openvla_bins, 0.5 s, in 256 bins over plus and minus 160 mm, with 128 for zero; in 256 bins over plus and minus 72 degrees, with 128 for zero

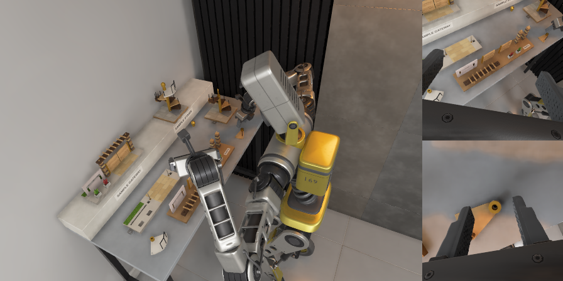R 168 -97 1637, -13 52 84, 69 -57 45, 47. L -58 47 887, -19 -11 97, 96 -24 16, 110. Base. Camera 1153, -12 -71 -70

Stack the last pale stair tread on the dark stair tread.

131 148 148 128 128 128 90 128 128 128 128 128 128 255 128 128 128
